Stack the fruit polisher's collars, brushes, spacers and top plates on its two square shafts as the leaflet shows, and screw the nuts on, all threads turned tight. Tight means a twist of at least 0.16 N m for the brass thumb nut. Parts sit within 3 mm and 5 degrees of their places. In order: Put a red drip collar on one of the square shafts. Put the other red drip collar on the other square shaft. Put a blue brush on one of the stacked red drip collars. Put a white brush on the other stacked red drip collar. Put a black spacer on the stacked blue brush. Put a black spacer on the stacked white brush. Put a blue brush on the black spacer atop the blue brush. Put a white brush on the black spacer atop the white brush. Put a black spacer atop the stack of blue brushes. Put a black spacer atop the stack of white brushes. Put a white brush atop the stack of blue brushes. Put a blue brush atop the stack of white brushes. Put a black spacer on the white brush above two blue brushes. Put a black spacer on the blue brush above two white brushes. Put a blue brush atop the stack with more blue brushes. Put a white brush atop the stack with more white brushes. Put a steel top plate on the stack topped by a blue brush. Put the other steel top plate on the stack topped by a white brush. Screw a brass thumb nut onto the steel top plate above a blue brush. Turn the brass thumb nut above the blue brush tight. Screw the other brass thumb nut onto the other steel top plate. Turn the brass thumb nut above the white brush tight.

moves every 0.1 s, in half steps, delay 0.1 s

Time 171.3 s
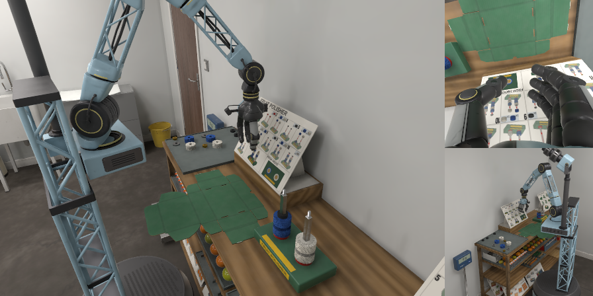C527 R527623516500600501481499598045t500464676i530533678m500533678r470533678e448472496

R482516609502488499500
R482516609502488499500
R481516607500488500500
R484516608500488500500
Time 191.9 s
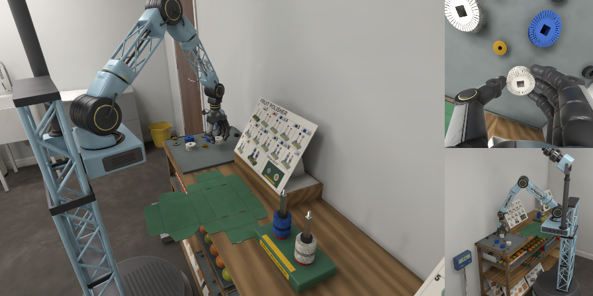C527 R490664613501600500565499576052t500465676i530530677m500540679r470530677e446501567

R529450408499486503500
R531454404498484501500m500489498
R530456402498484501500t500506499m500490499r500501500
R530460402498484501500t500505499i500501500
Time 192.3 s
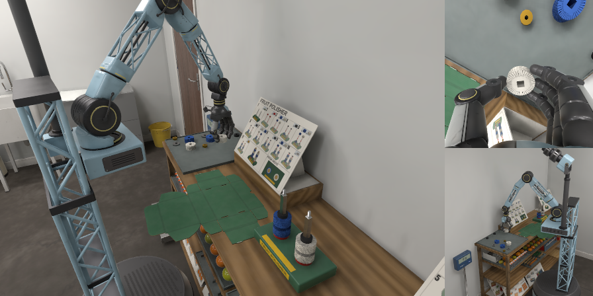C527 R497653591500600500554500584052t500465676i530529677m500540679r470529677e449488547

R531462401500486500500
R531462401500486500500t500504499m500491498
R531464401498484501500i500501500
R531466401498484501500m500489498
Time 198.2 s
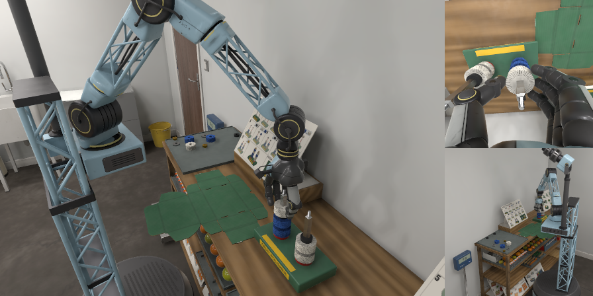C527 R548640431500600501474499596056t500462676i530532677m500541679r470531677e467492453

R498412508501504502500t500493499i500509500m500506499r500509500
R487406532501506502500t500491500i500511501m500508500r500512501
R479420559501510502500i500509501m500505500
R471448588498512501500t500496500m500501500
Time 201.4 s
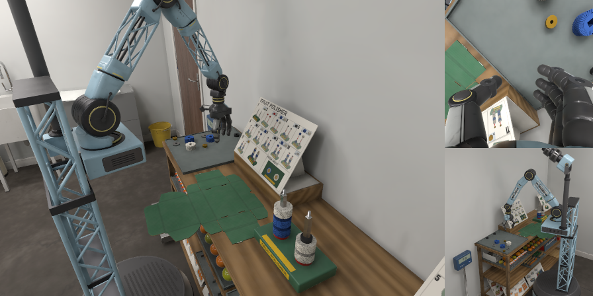C527 R493650593500600499534501594070t500453676i530545678m500546679r470545678e447486547

R464522607502510499500e481532567
R466522605502510499500e481534567
R467524604502510499500e478538566
R467526604502510499500e478542566
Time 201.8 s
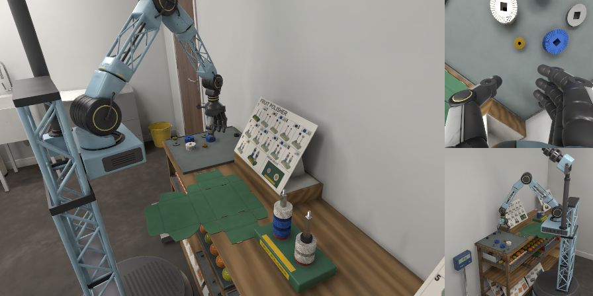C527 R486655613500600500540500592070t500453676i530545678m500546679r470545678e444492558

R466526603500510500500e477544565
R470528593500510500500e480544561
R474532578502508499500e484542553
R485530550e492532536
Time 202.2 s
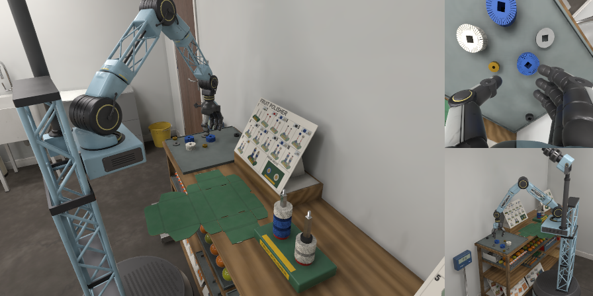C527 R479662636500600499547501588070t500453676i530545678m500546679r470545678e438503575

R493524526503502501500e499522520
R498514508e503512508
Re503502501
hold
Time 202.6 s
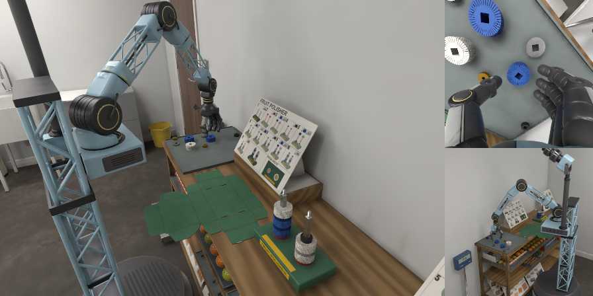C527 R478665639499600500548501588070t500453676i530545678m500546679r470545678e438507578

hold
hold
hold
R499510498500504500500
R499522498500508500500
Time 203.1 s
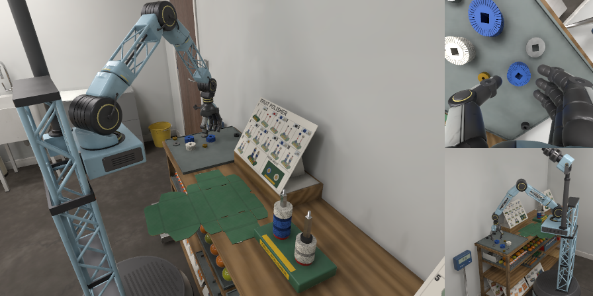C527 R478665639500600500548500588070t500453676i530545678m500546679r470545678e438506578

R499534498
R500538500
R500530500
R500518500
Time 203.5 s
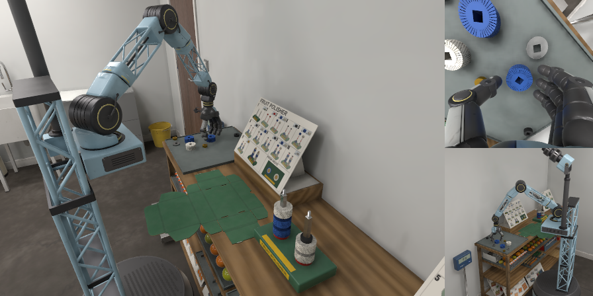C527 R478671639499600500551500586070t500453676i530545678m500546679r470545678e439510581

hold
hold
hold
R500500500500502500500t500504500i500496500m500496500r500496500
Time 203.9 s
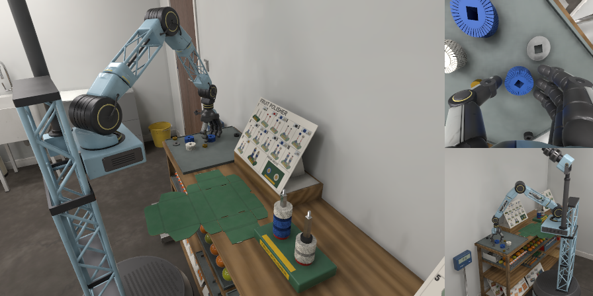C527 R478674639499600500551500586070t500453676i530545678m500546679r470545678e440512581

Rt500507500i500493500m500493500r500493500
Rt500510500i500490500m500490500r500490500
Rt500505500i500495500m500494500r500495500
Rt500505500i500495500m500494500r500495500
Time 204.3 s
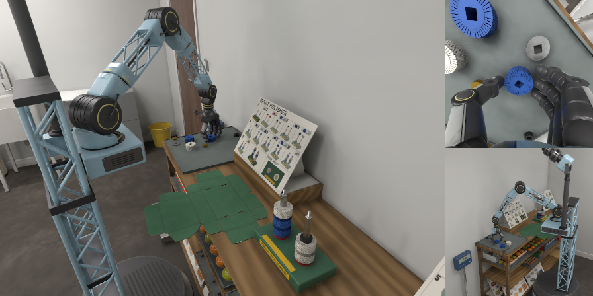C527 R478674639499600500552500585056t500460676i530538678m500538679r470537678e440512581

Rt500502500i500499500m500498500r500499500
Rt500506499i500498500m500496499r500498500
Rt500509498i500497499m500495498r500497499
R501492497t500510498i500496499m500494498r500496499
R501478497t500510498i500495499m500491498r500495499
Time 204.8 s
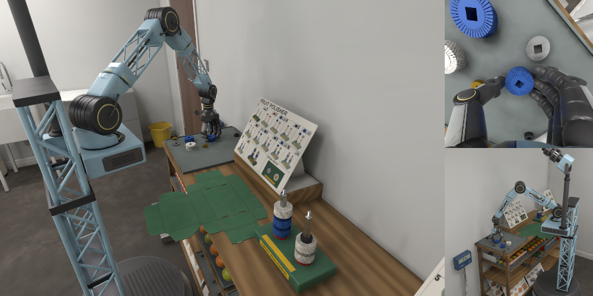C527 R478673639499600500552500585053t500463676i530533678m500539678r470533677e440512581

R508464476m500489498
R520458442m500488498
R530458414i500498500r500498500
R534460402
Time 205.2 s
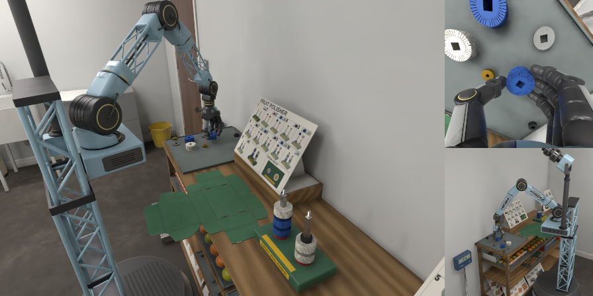C527 R480666631500600500552500585052t500464676i530530677m500539678r470530677e440506576

R535462399
R535464396
R536466393t500507499m500490499r500501500
R537468395t500506499i500501500
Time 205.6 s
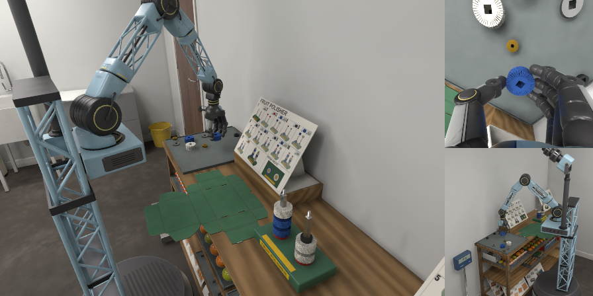C527 R488659610500600501552499585052t500464676i530529677m500539678r470529677e444495562

R535468396t500505499m500491499
R535468396
R537468395498502501500t500504499i500501500r500501500
R537470395
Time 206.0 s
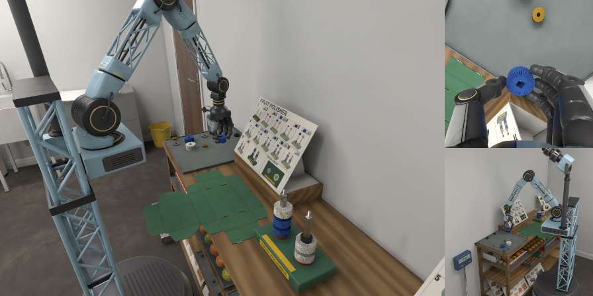C527 R497651584500600501552500585052t500464676i530530677m500540679r470530677e448485544

R535470396m500489498
R535470396t500506499
R534470395t500507499i500499500m500489498r500499500
R537470395t500508498m500489498
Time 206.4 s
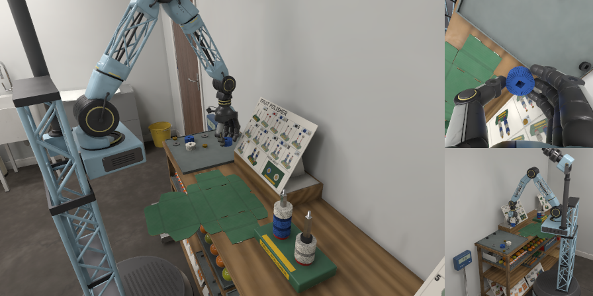C527 R504645565500600500553500585052t500464676i530530677m500539679r470530677e450481533

R537472395
R537472395
R537472395500502500500t500507499m500490498
R537470395t500506499
